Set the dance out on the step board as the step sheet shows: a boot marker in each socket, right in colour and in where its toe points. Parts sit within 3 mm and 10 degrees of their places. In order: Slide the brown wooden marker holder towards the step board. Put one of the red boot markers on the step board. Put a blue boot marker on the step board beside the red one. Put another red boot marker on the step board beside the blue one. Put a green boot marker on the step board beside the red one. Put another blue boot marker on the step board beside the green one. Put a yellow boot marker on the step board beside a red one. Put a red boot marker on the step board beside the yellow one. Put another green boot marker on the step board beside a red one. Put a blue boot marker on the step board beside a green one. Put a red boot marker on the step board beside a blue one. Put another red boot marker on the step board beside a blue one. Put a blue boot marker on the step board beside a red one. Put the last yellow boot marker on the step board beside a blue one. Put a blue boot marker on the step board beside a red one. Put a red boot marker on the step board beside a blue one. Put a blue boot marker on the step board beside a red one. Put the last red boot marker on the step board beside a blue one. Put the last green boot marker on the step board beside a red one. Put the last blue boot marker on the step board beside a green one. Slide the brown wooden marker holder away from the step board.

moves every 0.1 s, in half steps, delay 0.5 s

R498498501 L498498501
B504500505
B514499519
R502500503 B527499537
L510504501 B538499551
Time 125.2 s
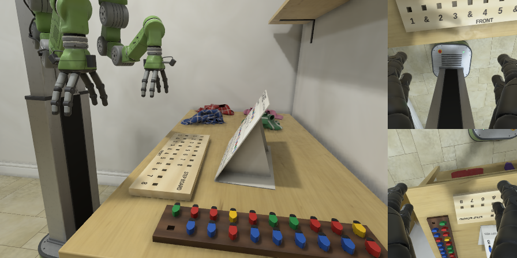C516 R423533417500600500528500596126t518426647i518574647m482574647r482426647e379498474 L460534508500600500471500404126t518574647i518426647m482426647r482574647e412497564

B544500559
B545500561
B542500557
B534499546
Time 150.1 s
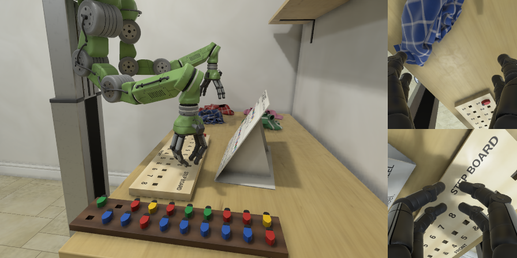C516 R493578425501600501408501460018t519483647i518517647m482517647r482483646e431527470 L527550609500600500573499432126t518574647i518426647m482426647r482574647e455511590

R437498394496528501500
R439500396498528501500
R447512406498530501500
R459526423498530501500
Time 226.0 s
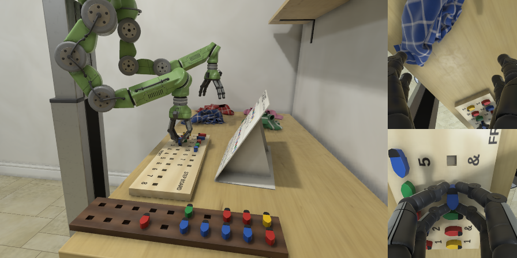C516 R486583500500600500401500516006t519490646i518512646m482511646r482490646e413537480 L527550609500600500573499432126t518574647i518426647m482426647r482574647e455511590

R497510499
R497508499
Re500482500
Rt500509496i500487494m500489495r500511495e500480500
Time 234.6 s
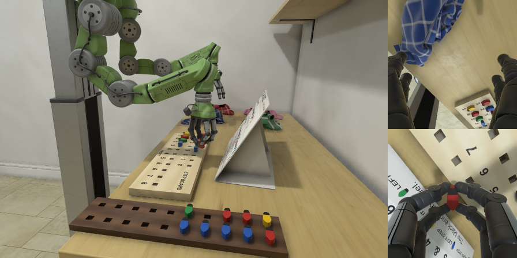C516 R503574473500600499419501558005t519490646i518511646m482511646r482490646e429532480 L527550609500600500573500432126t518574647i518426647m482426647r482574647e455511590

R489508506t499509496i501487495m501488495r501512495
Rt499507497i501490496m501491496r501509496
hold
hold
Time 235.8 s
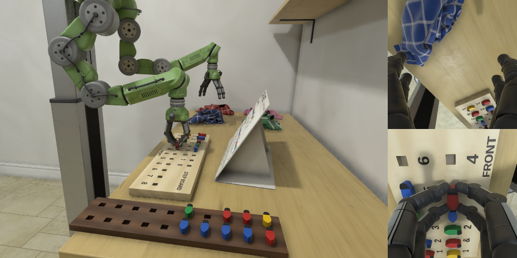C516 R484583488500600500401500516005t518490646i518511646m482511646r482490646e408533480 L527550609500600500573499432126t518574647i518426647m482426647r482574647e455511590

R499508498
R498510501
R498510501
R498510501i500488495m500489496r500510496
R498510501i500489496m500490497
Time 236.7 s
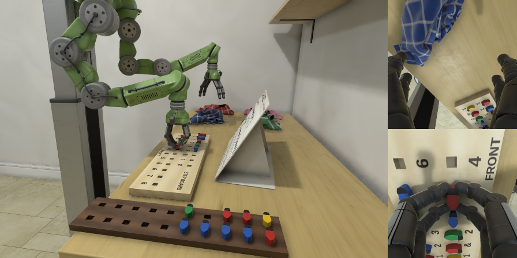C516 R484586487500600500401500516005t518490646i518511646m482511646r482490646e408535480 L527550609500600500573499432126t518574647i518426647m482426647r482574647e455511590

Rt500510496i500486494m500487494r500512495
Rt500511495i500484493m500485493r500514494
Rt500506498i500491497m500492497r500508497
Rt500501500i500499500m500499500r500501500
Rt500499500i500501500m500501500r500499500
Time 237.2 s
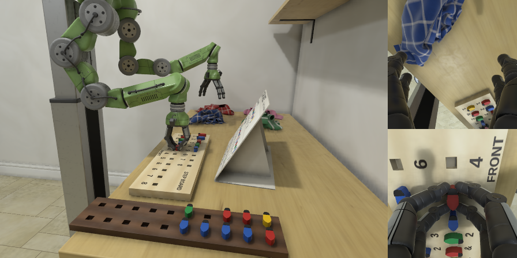C516 R484587487500600500401500516005t518490646i518511646m482511646r482490646e408535480 L527550609500600500573499432126t518574647i518426647m482426647r482574647e455511590

R497502499t500498500i500502500m500502500r500498500
Rt500498500i500502500m500502500r500498500
Rt500497500i500503500m500503500r500497500
R497494499t500495500i500504500m500504500r500497500
R497482499i500505500m500504500
R506472498i500502500m500502500r500498500
R515468495
R531468486r500498500
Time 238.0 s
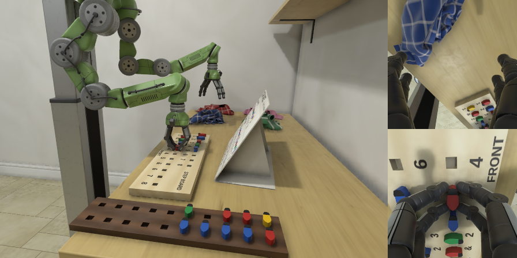C516 R484587487500600500401500516010t519488646i518514646m482514646r482487646e408535480 L527550609500600500573499432126t518574647i518426647m482426647r482574647e455511590

R553470475
R575478465
R588490455
R594496445
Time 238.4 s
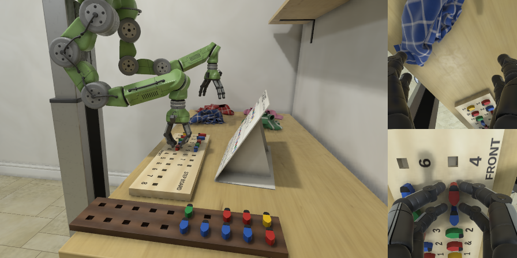C516 R486582487500600500401500516018t519483646i518517646m482517646r482484646e410533480 L527550609500600500573499432126t518574647i518426647m482426647r482574647e455511590

R591498437
R590498433
R587498430
R584498429
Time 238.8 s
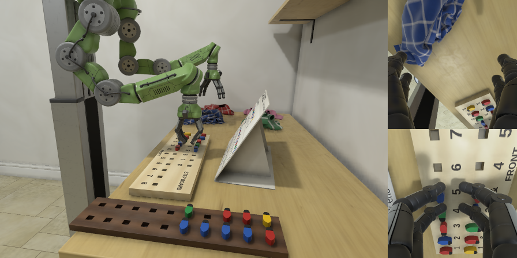C516 R501578480499600500401499516018t519483646i518517646m482517646r482483646e426531481 L527550609501600500573499432126t518574647i518426647m482426647r482574647e455511590

R584500427
R584500427
R585498424
R581498430r500498501
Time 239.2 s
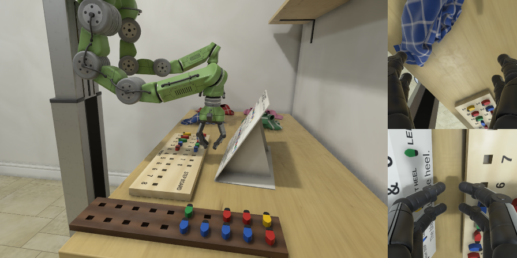C516 R522578465499600501401499516018t519483646i518517646m482517646r482483646e447528476 L527550609501600500573499432126t518574647i518426647m482426647r482574647e455511590

R569498440
R554498453r500497501
R536498469r500497501
R518498484
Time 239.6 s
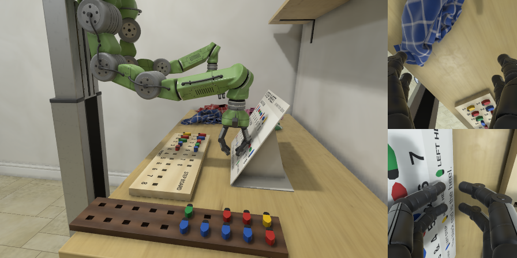C516 R540578449499600501401498516018t519483646i518517646m482517646r482484646e467521468 L527550609501600500573499432126t518574647i518426647m482426647r482574647e455511590

R504498494r500497501
R500500500
hold
hold
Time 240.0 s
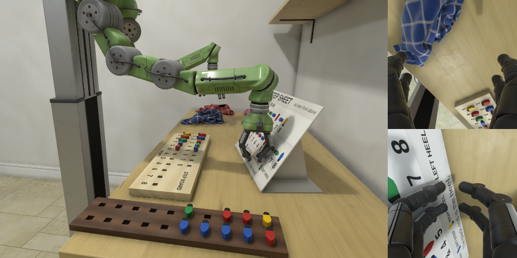C516 R553578438499600501401499516018t519483646i518517646m482517646r482484646e480512461 L527550608500600500573499432126t518574647i518426647m482426647r482574647e455511590

hold
hold
B499496500
B498487500
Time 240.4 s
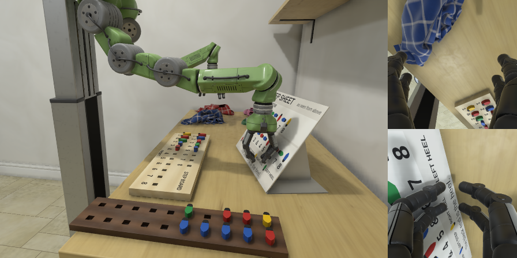C516 R554578437500600500401500517018t519483646i518517646m482517646r482483647e480511461 L527550609500600500573499432126t518574647i518426647m482426647r482574647e455511590

B496477500
Rr500500499 B495467500
Rr500501499 B493459500
B492452501
Rr500501500 B491447501
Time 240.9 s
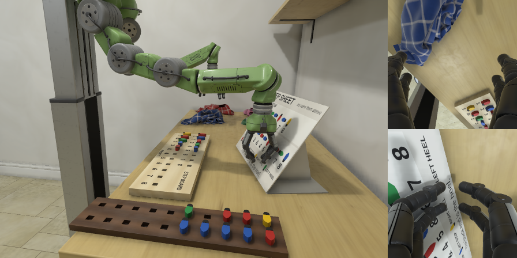C516 R554578436500600500401500516018t519483646i518517646m482517646r482482647e480511458 L527551607500600499573499432126t518574647i518426647m482426647r482574647e455511588

B490443500
B489440500
R497498499 B490440501
B490441501
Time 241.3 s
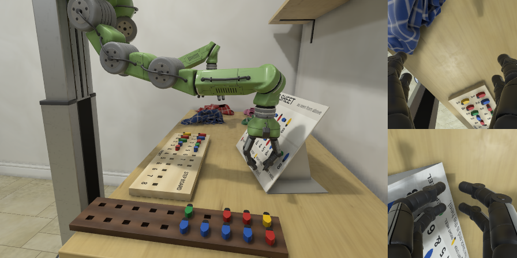C516 R551578418500600500401500516018t519483646i518517646m482517646r482482646e477511441 L523550589500600500573499432126t518574647i518426647m482426647r482574647e452511570

B490443500
B491447500
B492453500
B493460500
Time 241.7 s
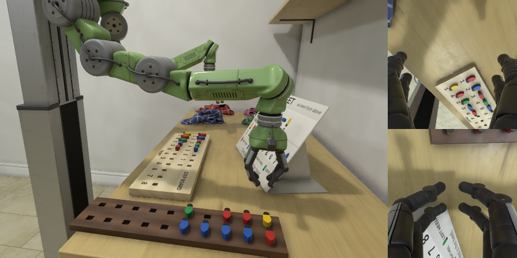C516 R547578392500600500401500516018t519483646i518517646m482517646r482483646e473511415 L519550563500600500573499432126t518574647i518426647m482426647r482574647e447511544

B494468500
B496477501
B498487500
hold
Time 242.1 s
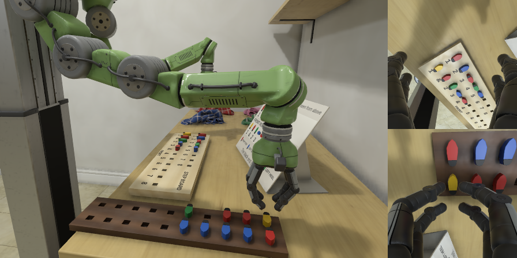C516 R543578368500600500401500516018t519483646i518517646m482517646r482483646e469511392 L515550539500600500573500432126t518574647i518426647m482426647r482574647e443511521

hold
hold
hold
R496498495500502500500
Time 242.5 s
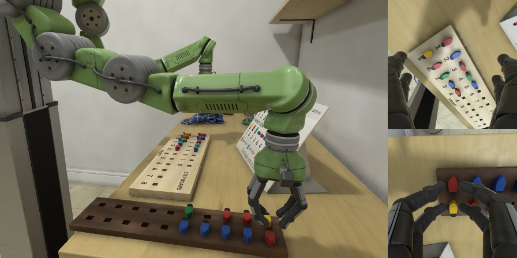C516 R541578357500600501401500516018t519483646i518517646m482517646r482483646e467511381 L513550529501600500574500432126t518574647i518426647m482426647r482574647e442511510

hold
R497500499500500500500
hold
hold
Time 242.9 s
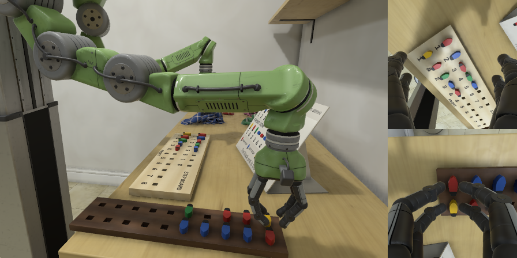C516 R541578359500600500401500516018t519483646i518517646m482517646r482483646e467511381 L513551530500600500573499432126t518574647i518426647m482426647r482574647e442511510

R497496503
R496502501e504514499
R496516501e504518501
R495526504e504512501
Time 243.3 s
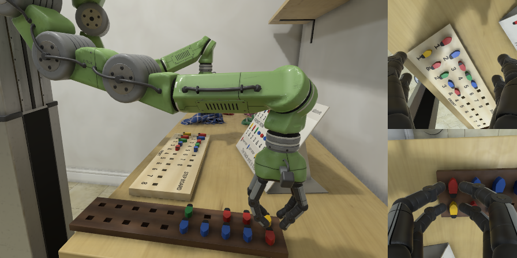C516 R541578358500600500401500517018t519483646i518517646m482517646r482483646e467511381 L513550529500600500573500432126t518574647i518426647m482426647r482574647e442511510

R497526505e501504502
R495526504
hold
R496500501
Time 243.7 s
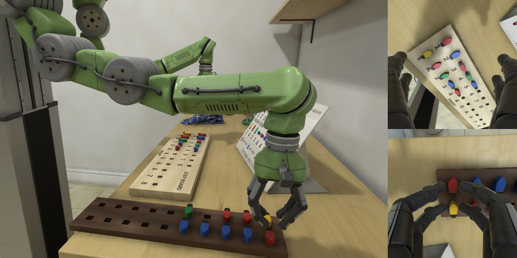C516 R541580358500600500401500517018t519483646i518517646m482517646r482483646e467514381 L513550529500600500573500432126t518574647i518426647m482426647r482574647e442512510

hold
hold
hold
R499514498500502500500t500501500i500499500m500499500r500501500
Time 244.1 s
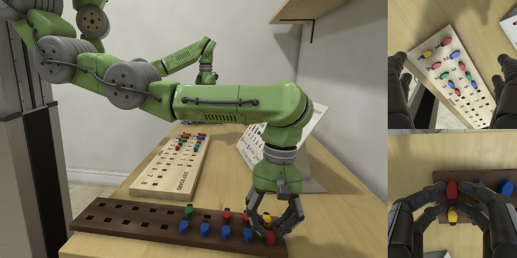C516 R541585359500600500401500517018t519483646i518517646m482517646r482483646e467515382 L513550529500600500573500432126t518574647i518426647m482426647r482574647e442511510

R499526496t500504500i500496500m500496500r500505500
R497520499
R497506499t500504500i500496500m500496500r500505500
Rt500504500i500496500m500496500r500505500
R498498501t500504500i500496500m500496500r500505500
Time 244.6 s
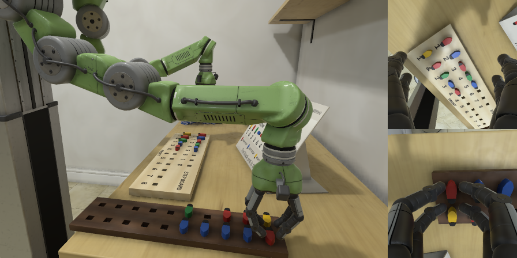C516 R541585359500600500401500517018t519483646i518517646m482517646r482483646e467515382 L513550529500600500573500432126t518574647i518426647m482426647r482574647e442511510

Rt500504500i500496500m500501500r500499500
R496496501t500502499i500496498m500495498r500505498
R496486501t500506497i500490495m500488495r500512495
R498472501t500507496i500488494m500487494r500514494
